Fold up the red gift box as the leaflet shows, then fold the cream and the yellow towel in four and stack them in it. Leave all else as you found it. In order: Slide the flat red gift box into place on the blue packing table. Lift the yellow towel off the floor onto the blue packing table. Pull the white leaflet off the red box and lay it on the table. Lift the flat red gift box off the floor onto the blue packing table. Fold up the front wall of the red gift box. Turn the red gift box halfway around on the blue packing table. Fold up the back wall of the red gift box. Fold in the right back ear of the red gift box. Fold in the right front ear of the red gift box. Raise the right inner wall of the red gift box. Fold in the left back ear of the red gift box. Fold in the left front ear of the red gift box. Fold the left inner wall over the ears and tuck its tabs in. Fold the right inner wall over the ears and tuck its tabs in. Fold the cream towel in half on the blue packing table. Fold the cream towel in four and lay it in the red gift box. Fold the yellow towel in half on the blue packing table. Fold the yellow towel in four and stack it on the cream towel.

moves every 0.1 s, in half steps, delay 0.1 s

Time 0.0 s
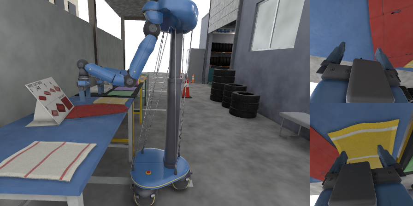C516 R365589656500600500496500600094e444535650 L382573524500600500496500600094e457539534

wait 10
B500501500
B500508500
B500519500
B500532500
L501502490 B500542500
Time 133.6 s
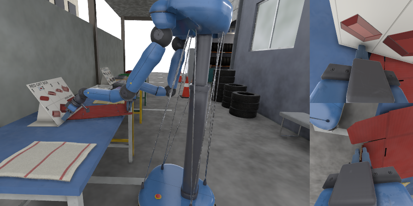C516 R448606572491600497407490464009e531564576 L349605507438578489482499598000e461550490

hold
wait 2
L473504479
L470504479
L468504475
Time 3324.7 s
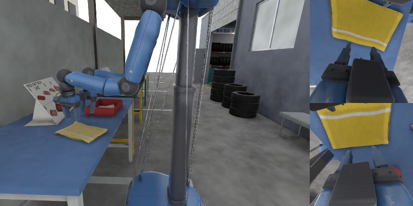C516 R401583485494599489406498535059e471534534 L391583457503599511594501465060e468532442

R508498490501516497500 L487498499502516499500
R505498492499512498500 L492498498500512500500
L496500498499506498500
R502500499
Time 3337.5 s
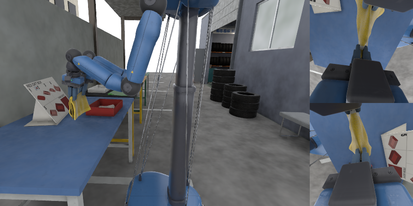C516 R390558494480597485402479500008e468533535 L390558467480597515598520499011e473534444

hold
hold
hold
hold
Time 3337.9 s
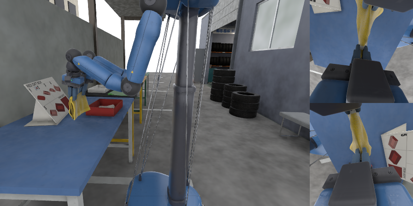C516 R390558494480597485402479500008e468533535 L390558467480597515598520499011e473534444

hold
hold
hold
hold
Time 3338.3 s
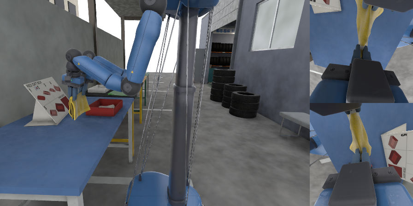C516 R390558494480597485402479500008e468533535 L390558467480597515598520499011e473534444

hold
hold
hold
B500497500
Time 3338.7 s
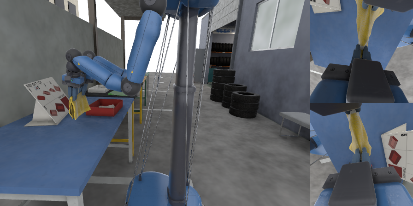C516 R390558494480597485402479500008e468533535 L390558467480597515598520499011e473534444

B500490500
B500481500
B499473500
B499465500
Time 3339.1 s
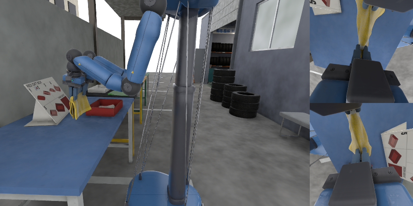C516 R390558498480597486402479499008e467533542 L389559471480597515598520500011e473534451

B499459499
B499453499
B499449500
B499445500
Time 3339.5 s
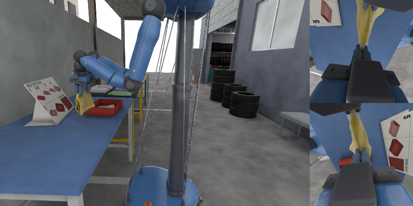C516 R389558519479597486402479500008e467533562 L389558491480597515598520499011e472534472

B499443499
B499441499
B499441500
B499441500
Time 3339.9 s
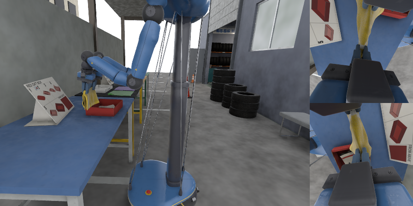C516 R389558545479597485402479500008e467533588 L388558517480597515598520499011e472534498

B499444500
B499447499
B499451499
B499456500
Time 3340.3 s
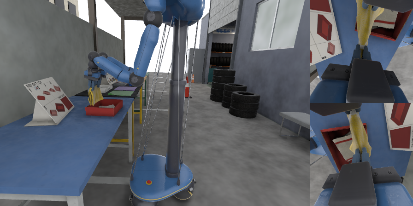C516 R388558570479597485402479500008e466533613 L388558543480597515598520499011e471534522

B499462500
B500468500
B500476500
B500484500
